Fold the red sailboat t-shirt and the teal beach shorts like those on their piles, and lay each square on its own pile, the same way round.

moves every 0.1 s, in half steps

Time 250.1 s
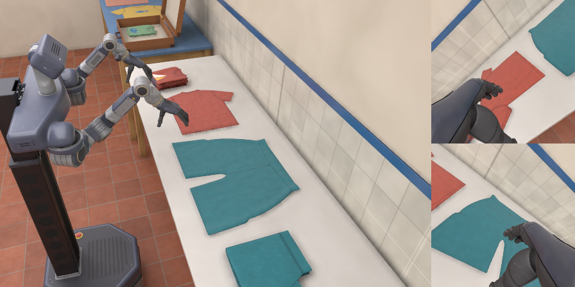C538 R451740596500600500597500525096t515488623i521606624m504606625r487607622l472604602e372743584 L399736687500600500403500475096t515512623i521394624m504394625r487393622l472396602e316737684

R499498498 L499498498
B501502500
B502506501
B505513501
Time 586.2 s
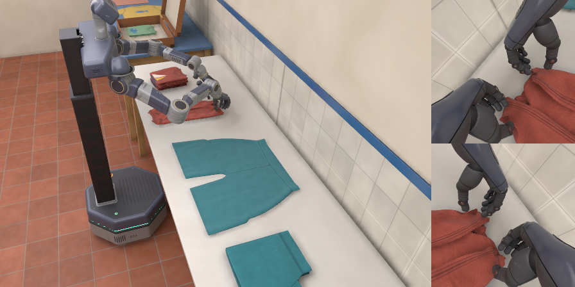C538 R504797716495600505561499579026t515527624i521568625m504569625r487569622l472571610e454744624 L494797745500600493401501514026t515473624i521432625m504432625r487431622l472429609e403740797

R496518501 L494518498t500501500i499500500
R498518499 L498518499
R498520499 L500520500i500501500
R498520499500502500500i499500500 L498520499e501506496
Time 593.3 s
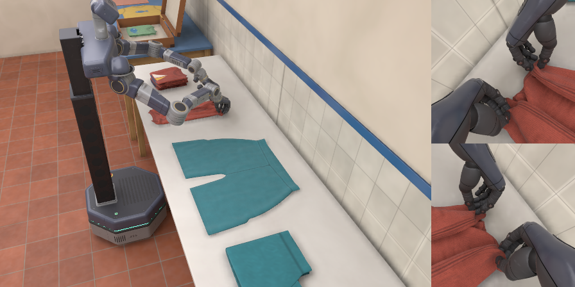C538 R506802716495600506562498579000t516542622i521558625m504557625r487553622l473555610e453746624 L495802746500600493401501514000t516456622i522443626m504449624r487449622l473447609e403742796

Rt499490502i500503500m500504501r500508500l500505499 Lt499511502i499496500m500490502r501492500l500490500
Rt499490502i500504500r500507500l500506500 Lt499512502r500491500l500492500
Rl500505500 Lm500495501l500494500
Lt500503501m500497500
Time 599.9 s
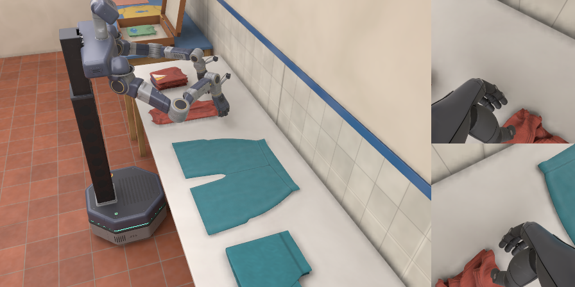C538 R507791705484581557564552443039t515520624i521574625m504574625r487574622l472576609e455743625 L490791755522581446486447416039t515481625i521426626m504426625r487425622l472423609e404744794

R496504505494520517500 L501502492493480515500
R496504505495520515500 L498504493495480515500
R494504504495518515500t500499500 L498504493496482513500
R494504504496516513500 L501504492496484513500
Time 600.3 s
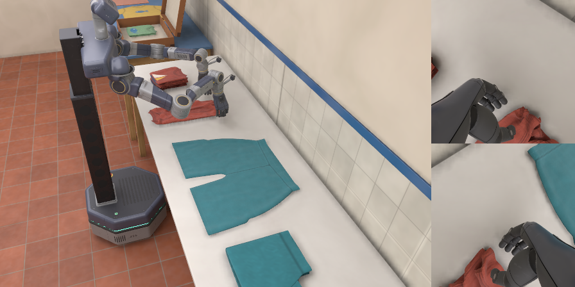C538 R506792706482581556546557432040t515519624i521574625m504575625r487575622l472577609e457741632 L490792753521581445507443418040t515481625i521425626m504425625r487425622l472423609e409743790

R496504505496516513500 L500504494496484513500
R496504505496516513500 L500502494496486511500
R497504503496516511500i500501500r500501500 L500502494496486511500
R497502503497514510500 L498504493497486510500
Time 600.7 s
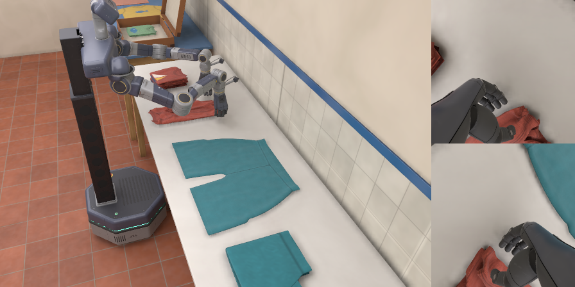C538 R506793707481581556533559426041t515519624i521575625m504575625r487575622l472577609e458741637 L491793752519581445520442421040t515481625i521425626m504425625r487425622l472423609e412742785

R497502503497512510500 L498504493496488507500
L497502495496494505500
R496500501499502502500
hold
hold
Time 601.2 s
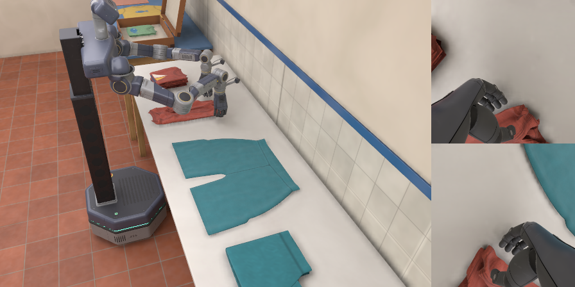C538 R506794707481581556526559424041t515519624i521575625m504575625r487576622l472577609e458740639 L491794751519581444526441424040t515481625i521425626m504425625r487425622l472423609e414742783

hold
hold
L499498502
hold
hold
L497500501
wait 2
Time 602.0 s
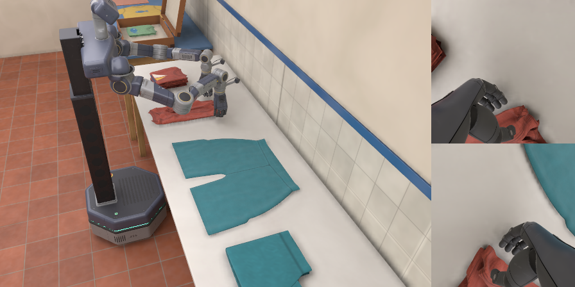C538 R506794707481581556526559424041t515519624i521575625m504575625r487576622l472577609e458740639 L491794752519581444526441424040t515481625i521425626m504425625r487425622l472423609e414742783

R497502501498500499500 L497502497502500501500
R497508503 L497506495e506494494
R494512504498500499500 L497510495502500501500
R494512504496500499500 L499512496502500501500
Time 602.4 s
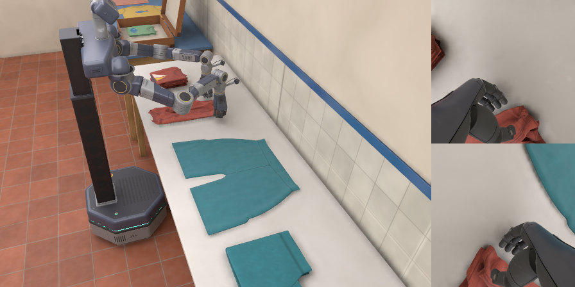C538 R505796708481582554526558423041t515519624i521575625m504575625r487576622l472577609e458741640 L491796751518582445527442423040t515481625i521425626m504425625r487425622l472423609e414741783

R494512506 L498514493504500501500
R494514506499500497500 L499514491
R494514506497500497500 L498514493504500501500
R494512506496500499500 L497512495
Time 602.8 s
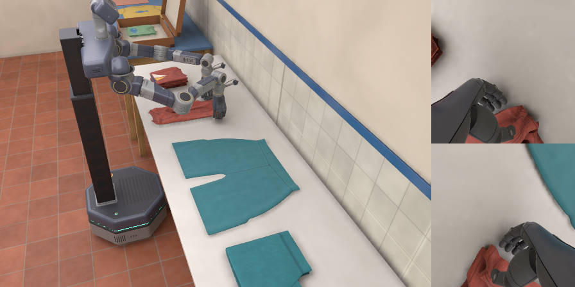C538 R505799709482583553527556422041t515519624i521575625m504575625r487576622l472577609e458742642 L491799750518583447527444422040t515481625i521425626m504425625r487425622l472423609e415742780

R494512504 L498510493503500499500
R495510503498500499500r500498500l501499500 L497508495503500499500t500499500i500501500m500501500r500501500l500501500
R497504503t500505500i500498500m500498500e502494507 L497504495
R496502505t501510499i500496500m500497500r500494500l500495500 L499502496t500497500i500503500m500503500r500503500l500503500
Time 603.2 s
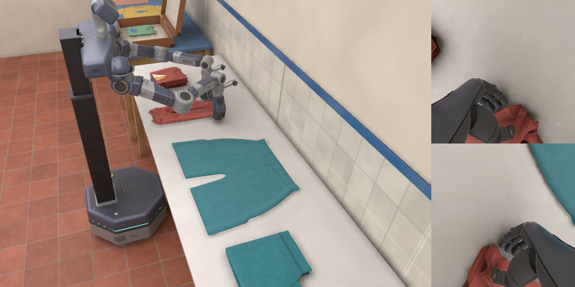C538 R504801710482584551527554421037t515521624i521574625m504574625r487574622l473576609e458742643 L491801748518584448527445421038t515480625i521427626m504426625r487426622l472424609e415743779

R496502505t501515497i500493499m500495499l500495500 L499502496t500494499m500501500
R496502505i500494499m500496499r500495500l500494500 L499502496t501489498i500505499m500503499r500504500l500504500
R496502505t500511498i500493499m500495499r500496500l500495500 L499502496t501484496i500508498m500504499r500506500l501506500
R496500505t500508498i500494499m500496499r500496500 L499502496t501489498i500506499l501506500
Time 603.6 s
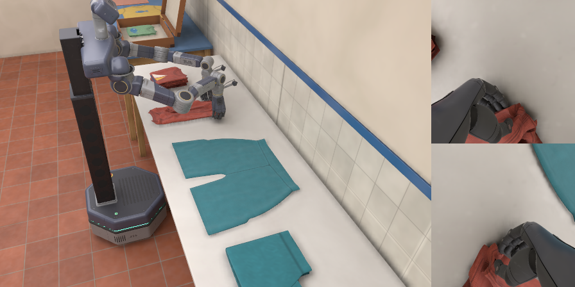C538 R504802711482584551527554421015t516537621i521565624m504568624r487567622l472569609e458742644 L491802748518584448527446421018t516466622i521434624m504431624r487432622l472430609e416743779

R494500504i500495499m500496499r500496500l500497500 L499502496t501491498i500505499m500504500r500504500l500505500
R497500503t500505499i500496500m500496500r500496500l500496500 L499502496t500493498i500505499m500504499r500503500l500503500
R497502503i500497500m500496500 L497502495t500494498i500505499m500504499r500504500l500503500
R497500503t500503500i500497500r500497500l500497500 L497502495t500496499i500504500m500503500l500503500
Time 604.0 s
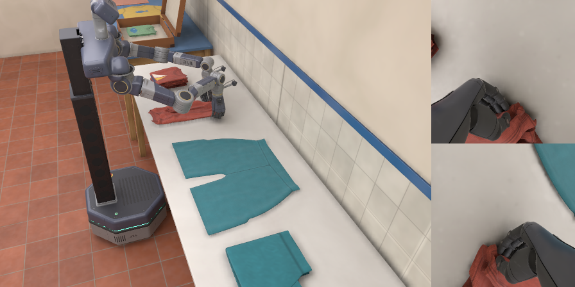C538 R503802712482584552527555421004t516542620i521560624m504563624r487563622l472565609e458743645 L492802747518584449527446421005t516458620i521440623m504436623r487436622l473434609e416743778

R496500505t500503500i500496500m500497500r500497500l500497500 L499500496t500497500i500503500r500503500l500503500
R496500505m500497500r500497500l500497500 L499500496t500497500i500503500m500502501r500503500l500503500
R497502503t500503499i500497499m500497500r500497500l500497500 L499502496t500497499i500503499m500502500r500503500l500503500
R497502503t500503499i500497499m500497500r500497500l500497500 L499502496t500496499i500504499m500503500r500503500l500503500
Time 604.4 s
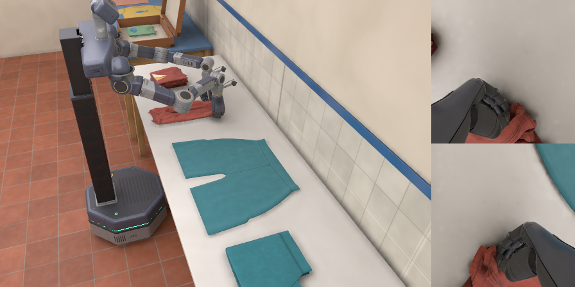C538 R503803713482584552527554421000t516545620i521557623m504559624r487559622l472561609e458743645 L492803746518584449527446421000t516456620i521442623m504439624r487440622l472438609e416743777

R496500505t500503499m500497500r500497499 L499502496r500503500
R496500505i499497500l500498500 L499502496l500502500
R497500503t500504499m500498499r500498500l500498500 L499502496t500495499i500505499m500501500r500502500l500502500
R497502503i500496499 L499502496m500501500
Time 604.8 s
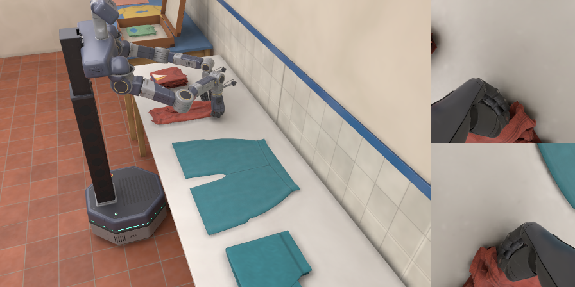C538 R503803714482584551528554421000t516546620i520556624m504556623r487556622l472558609e458743646 L492803745518584449527446421000t516455621i521442624m504442623r487443622l472441609e417743776

Rt501504499m500498500r500498500l501498500 Lm500501500r500501500
R498502499t501504499i500495498 L498504499t500494498i499507498m500501500r500502500l500502500
R499502497 L497504501m500501500
R499502496t501505499m500499500r500498500l500499500 L497504501
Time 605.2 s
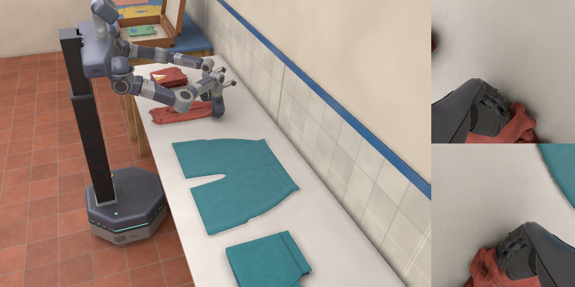C538 R503803714482584551528554421000t516546620i521556624m504554623r487555621l473557609e458743647 L492803745518584449527446421000t516455621i521443625m504445623r487445622l472443609e417743776

Li500507498m500500501r500501500l500501500
Ri500495499l500499500 L497502501t501493497i500507498
Rt501506497i500494498m500499500l500499500 Lr500501500l500501500
Rl500499500 Lt501492497i499507497m500500501r500501500
Ri499494498r500499500l500499500 L498502499
Lr500501500l500501500
Li500508498
Rt501507498
Lt501491497
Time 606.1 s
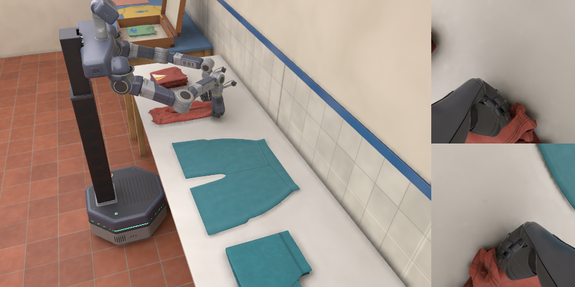C538 R503803714482584551527554421000t515546621i521555624m504553623r487552622l473555609e458743646 L492803745518584449527446421000t516456622i521444625m504446624r487447622l472445609e417744776

Lm500501499r500501500l500501500
Ri500494498m500499500l500499500 Lt501490496i499508497
R498500499r500499500 Lm500501500
R499500496 L497500503r500501500
R500498494t502508497 L494500506
R501498492i499494498 L493500508
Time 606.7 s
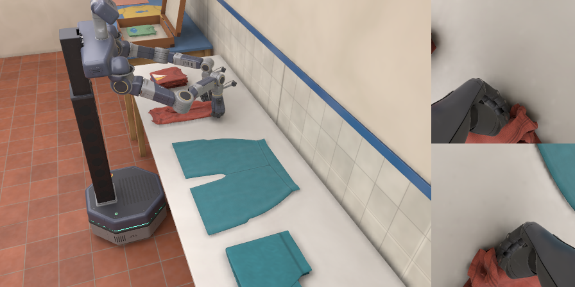C538 R503803713482584551527554421000t515546621i521555624m504553624r487551622l472554609e458743646 L492803746518584448527445421000t515456622i520444625m504447624r487448622l472446609e416744777

R501498490 L495498509t502490496
R501496490 L494498511
R501496490l500499500 L494496511
R501496490i500493497m500498499 L494496511l501501500
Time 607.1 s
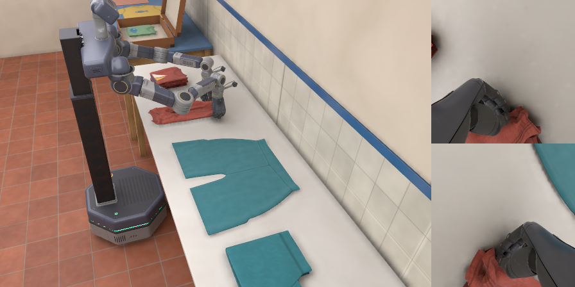C538 R504803711482584551527554421000t515547621i521556625m504553624r487551622l472553609e458743644 L491803749518584448527445421000t515455622i520444625m504447624r487448622l472446609e415744779

R501496490 L492496510
R501496490 L493496508
R501496492t500496503i500498501m500498501r500496500l500496500 L495496509
R500496494 L496496507
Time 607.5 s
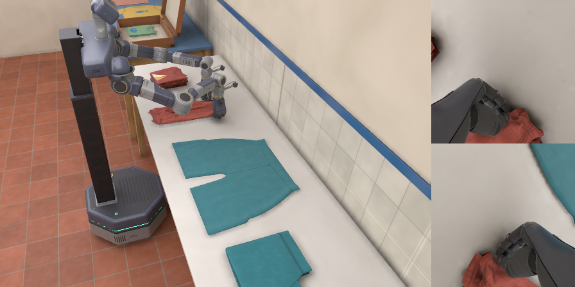C538 R505803709482584551527554421000t515545623i521556626m504552625r487549622l472551610e458743642 L490803751518584448527445421000t515455622i520444625m504447624r487448622l473447609e414744780

R500498494i500496500m500498501r501500500l500501500 L496498505
Rt500501500m500499500
Rt500504498i499496498m500499499
Rt500504499i499497499r500501500
Rm500499500
Rm500499500
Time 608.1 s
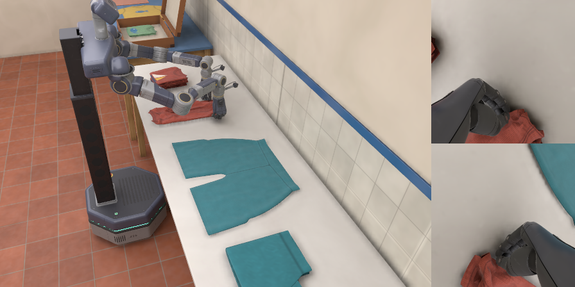C538 R505803708482584552527555421000t515544624i521554626m504551625r488551622l472553610e458743642 L490803751518584448527445421000t515455622i520444625m504447624r487448622l473447609e414744781

R498496499t501501499i500497499m500499500r500501500l500501500 L497498501t501492497i500507498r500499500l500499500
R499494497t500499500i500498499m500501500r500502500l500502500 L497496503t501500500i500503499m500498501r500496500l499496500
R499494496t500492500i500504499m500507500r500508500l500507500 L497494503t500509502i500498500m500495501r500493500l500494500
R499494496t500495501i500502500m500503500r500503500l500503500 L497494503t500511503m500496501l500494500
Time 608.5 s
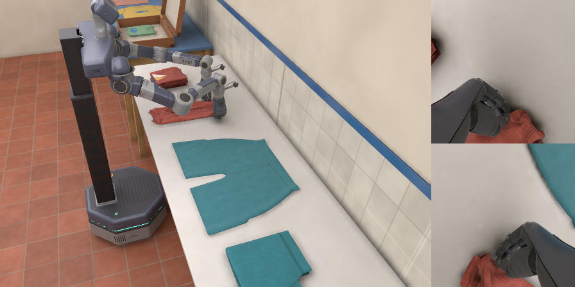C538 R505802708482584552527555421001t515540624i521555625m504555625r488555621l472557609e458743642 L490802752518584448527445421001t515459623i521444625m504443625r487443622l472442609e414744781

R499494496t500491500i500507500m500508500r500509500l500506500 L497494503t500511502i500494501m500494501r500493500l500493500
R499494496t500497500i500502500m500502500r500502500l500503500 L494494504t500505501i500497500m500498500r500497500l500497500
R498494499496500499500t500494500i500505500m500506500r500506500l500507500 L494494504t500505500i500496500m500496500r500496500l500496500
R494494504492500498500t500498500i500501500m500502500r500501500l500503500 L496496507t500502500i500499500m500499500r500499500l500498500
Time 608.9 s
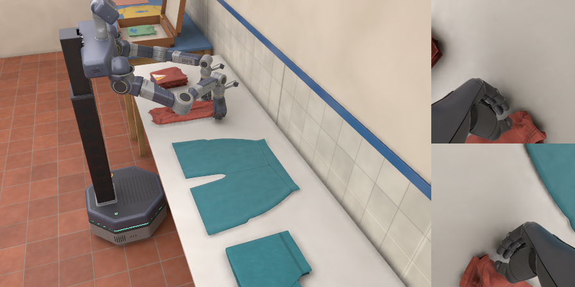C538 R505801707483585550528553420012t515533624i521560625m504560625r488561622l472563610e458743641 L490801753518584448527445421013t515468624i521439625m504439625r487438622l472437609e413744782

R493494508490500497500t500496500i500504500m500505500r500504500l500505500 L496494507498500499500t500503500i500497500m500497500r500497500l500496500
R495494509489500496500t500499500i500502500m500501500r500501500l501501500 L495492509l500498500
R495494509485500495500t500496500i500504500m500504500r500504500l501504500 L492492510498500499500t500503500i500496500m500496500r500497500l500497500
R494494511484500493500t500498500i500502500m500501500r500502500l500501500 L492492512i500498500m500498500
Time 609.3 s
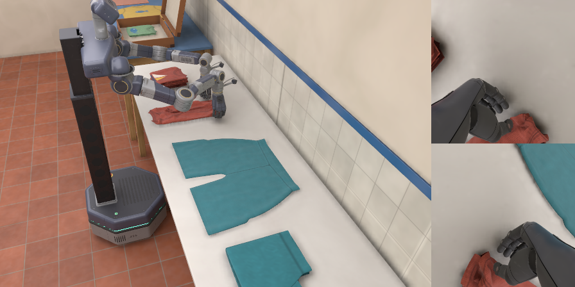C538 R505800709485589543529545416017t515531624i521563625m504563625r488563622l473566610e459741646 L489800754518583447527444421018t515470624i521436625m504436625r487436622l472434609e412744784

R494494511484500493500t500496500i500504500m500504500r500504500l500504500 L492494512498500499500t500503500i500497500m500497500r500497500l500497500
R492492510483500494500t500498500i500502500m500502500r500502500l500502500 L494492511
R492492510485500495500t500496500i500503500m500504500r500504500l500504500 L494492513498500499500t500503500i500497500m500497500r500497500l500497500
R494494511483500494500t501498500i500501500m500501500r500502500l500501500 L494490513
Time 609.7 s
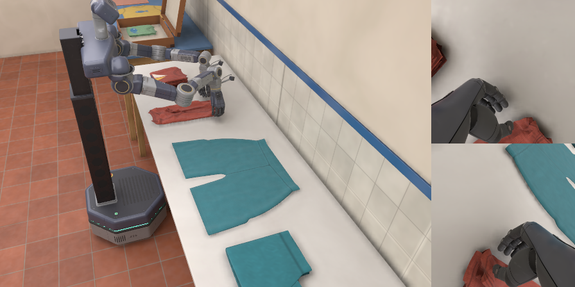C538 R504799711490595530531532410026t514526624i521567625m504568625r488568622l473570610e459738653 L488798758519582446527443422025t514473624i521433625m504433625r487432622l472430609e411744786

R494494511483500494500t501497500i500503500m500503500r500503500l500503500 L492492512498500499500t500503500i500497500m500497500r500497500l500497500
R492492512485500495500i500502500m500501500r500501500 L494492511
R494494511485500493500t500497500i500503500m500503500r500503500l500503500 L494492511498500499500t501503500i500497500m500497500r500497500l500497500
R495494509485500493500r500502500 L495492509
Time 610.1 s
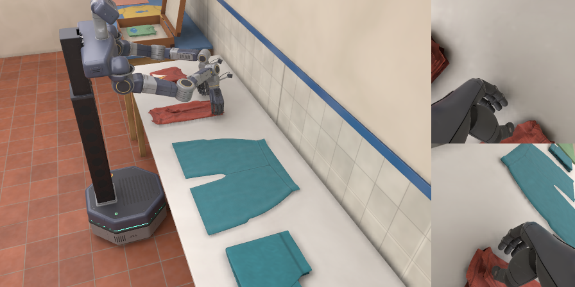C538 R503798713494598518532519407031t515524624i521570625m504570625r488571622l472573610e459736661 L487797760519581445526442423032t515476624i521429625m504429625r487429622l472427609e409744788

R496494507489500496500t500497500i500502500m500503500r500503500l500502500 L493492508498500499500t500503500i500498500m500498500l500498500
R496494507490500497500t500498500 L494494506
R495496503492500498500i500501500r500501500 L496496505
hold
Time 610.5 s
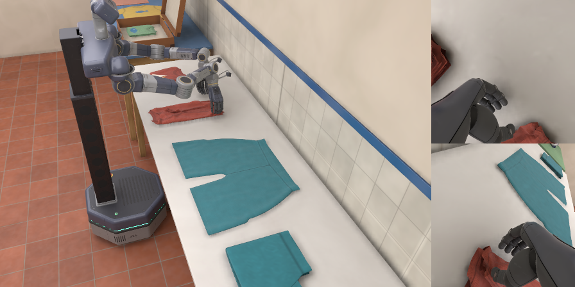C538 R503797714496599511532512406035t515522624i521572625m504572625r488573622l472574610e458735666 L486796762519581445526441423035t515478624i521428625m504428625r487428622l472426609e408744789

R498498499
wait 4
L497498497
hold
hold
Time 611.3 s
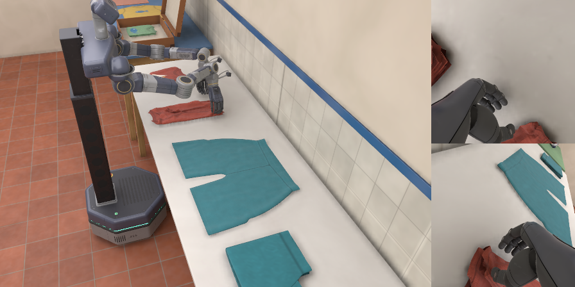C538 R503797714496599511532512406035t515522624i521572625m504572625r488573622l472574610e458735667 L486796761519581445526441423035t515479624i521428625m504428625r487428622l472426609e408744789

R497504497
R497508497498500499500
R497510497
R496512499499500497500
